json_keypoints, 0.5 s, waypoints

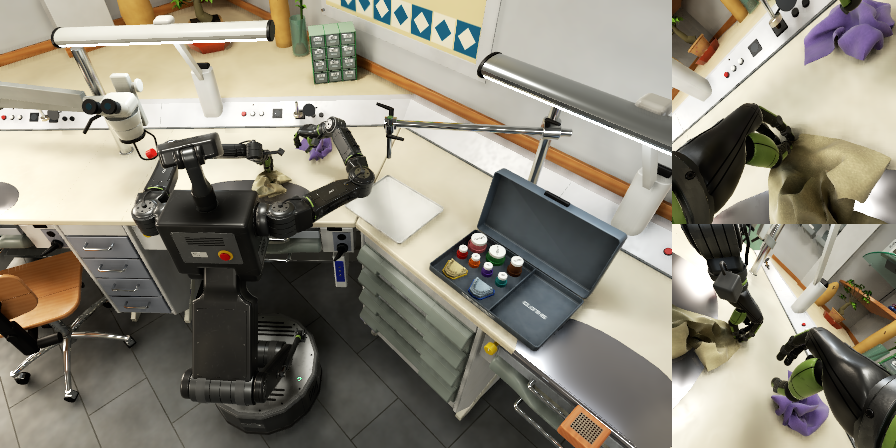R 590 -197 121, 17 30 -94, 45 82 35, 28, tips 15 25 124, 24 68 125, 6 68 125, -10 40 66, -21 39 60. L 570 -35 14, 6 0 -100, -99 -10 -6, 0, tips 18 -46 121, 26 -56 125, 2 -49 122, -10 -43 56, -22 -42 51. Base. Camera -938 -536 1235, 69 10 -71, 8 -99 -6
{"right": {"points": [570.4, -233.6, 233.1, 579.7, -216.8, 112.3, 601.0, -177.5, 128.8], "thumb": [15.1, 25.4, 124.2], "index": [23.6, 68.1, 125.2], "middle": [6.0, 68.0, 125.4], "ring": [-9.9, 40.0, 66.1], "little": [-21.1, 39.2, 59.6]}, "left": {"points": [562.7, -35.4, 133.4, 559.7, -36.2, 13.0, 579.6, -34.1, 14.2], "thumb": [17.7, -45.8, 121.4], "index": [25.8, -56.3, 124.8], "middle": [2.2, -48.8, 122.2], "ring": [-10.4, -43.1, 56.1], "little": [-21.9, -41.7, 51.0]}, "base": [0.0, 0.0, 0.000]}

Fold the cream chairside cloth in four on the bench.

{"right": {"points": [570.7, -233.6, 233.0, 579.9, -216.9, 112.1, 601.3, -177.3, 128.8], "thumb": [15.0, 25.6, 124.2], "index": [23.7, 68.3, 125.3], "middle": [6.4, 68.0, 125.7], "little": [-21.2, 39.2, 59.5]}, "left": {"points": [561.9, -36.0, 135.2, 558.6, -36.6, 14.8, 578.5, -34.5, 15.9], "thumb": [20.1, -71.4, 106.5], "index": [20.6, -40.0, 117.5], "middle": [5.3, -39.9, 116.6], "ring": [-10.5, -43.4, 55.9], "little": [-21.3, -40.9, 51.3]}, "base": [-0.2, 0.0, 0.000]}
